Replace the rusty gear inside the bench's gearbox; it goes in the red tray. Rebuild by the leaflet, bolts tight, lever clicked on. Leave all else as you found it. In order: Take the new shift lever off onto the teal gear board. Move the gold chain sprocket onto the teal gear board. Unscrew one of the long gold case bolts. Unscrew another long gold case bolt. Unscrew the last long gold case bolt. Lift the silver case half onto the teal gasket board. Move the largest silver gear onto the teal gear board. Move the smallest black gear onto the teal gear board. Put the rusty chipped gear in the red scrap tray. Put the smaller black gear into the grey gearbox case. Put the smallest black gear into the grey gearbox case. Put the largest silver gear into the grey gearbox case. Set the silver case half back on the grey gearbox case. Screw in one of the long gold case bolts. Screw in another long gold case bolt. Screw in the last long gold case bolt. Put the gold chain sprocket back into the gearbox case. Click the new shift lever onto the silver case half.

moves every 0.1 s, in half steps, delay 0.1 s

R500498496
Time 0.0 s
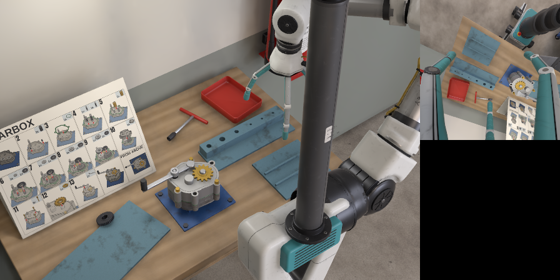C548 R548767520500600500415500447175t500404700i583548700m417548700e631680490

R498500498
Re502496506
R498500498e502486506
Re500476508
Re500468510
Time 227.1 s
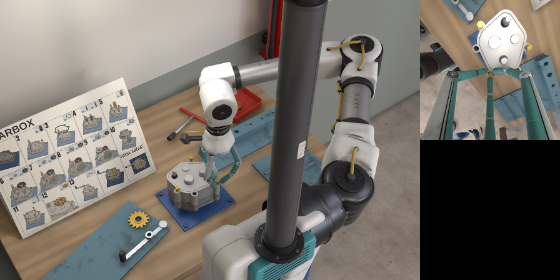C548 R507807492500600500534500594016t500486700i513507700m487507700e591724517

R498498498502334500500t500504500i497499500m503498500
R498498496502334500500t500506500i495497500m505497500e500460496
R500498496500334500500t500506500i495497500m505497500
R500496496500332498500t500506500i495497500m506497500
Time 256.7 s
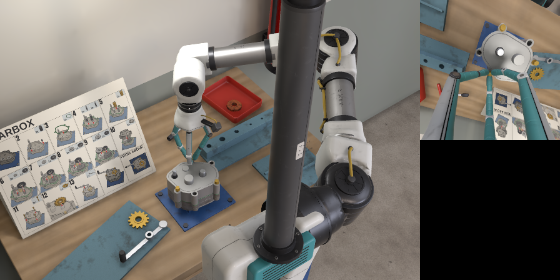C548 R489807512500600500409500459006t500491700i507505700m491504700e576720519

R500498498500356500500t500498500i501501500m498501500
R500498498500340500500t500498500i502501500m498502500e510508500
R500498498500336500500t500497500i503501500m497502500
R500498498500334500500
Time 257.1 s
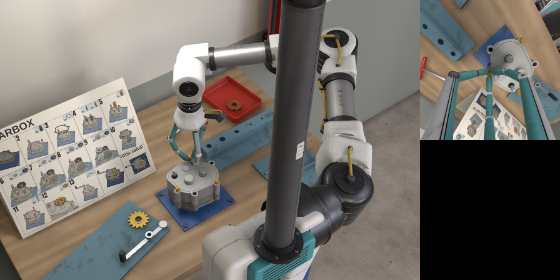C548 R489808512500600500451500413011t500487700i509507700m489505700e576721519

R500498496500334500500m499501500
R500498498502334500500i501500500
R498498496502332500500m501501500e506508502
R500498496500332500500i501500500
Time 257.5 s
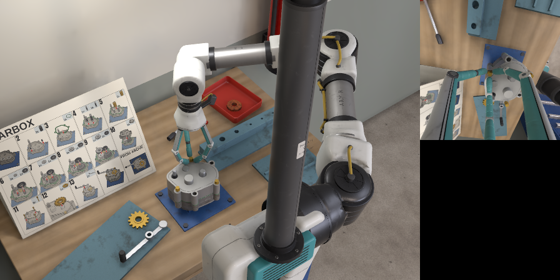C548 R489807512500600500537500407016t500485700i511507700m487506700e577723519

R500498496500332500500
R500496498500334500500t500500499m500501500e506510500
R500496498500334500500
R498496496500334500500
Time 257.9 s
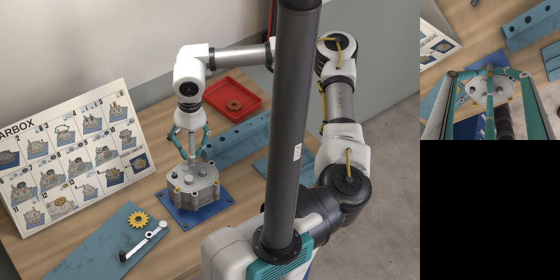C548 R489808512500600500596500471016t500485700i512507700m488507700e577724520

R498498498500332500500e504506500
R498500498500332500500
R500498498502334500500
R500498496500334500500
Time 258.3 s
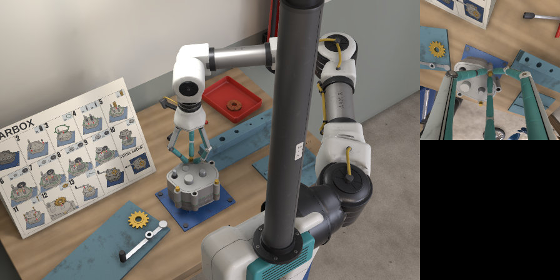C548 R489807512500600500583500556016t500485699i512507700m488507699e577725520

R500498498500334500500e506508500
R500498498500332500500
R500498498500332500500t500502500i497498500m502499500
R500498496500332500500t500504500i495497500m504498500e504508500
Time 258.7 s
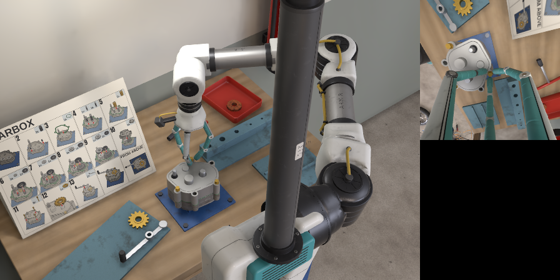C548 R489807512500600500508500600016t500485699i512507700m488507699e577726520

R498498496500334500500t500504500m504498500
R498498498500334500500t500504500i499499499m504498500
R498496496500342500500t500504500i500499499m500500499e502504500
R500496498500382500500t500504500m499501500
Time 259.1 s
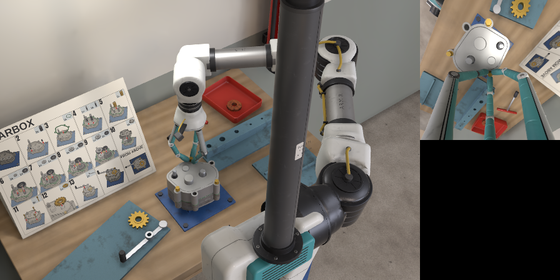C548 R489807512500600500427500568007t500490699i508505700m491505700e577727520

Rt500502499i496498499m504498499
Rt500505498i490494497m510494497
R498498498t500506497m511494496
Rt500505498i493496497m509495497
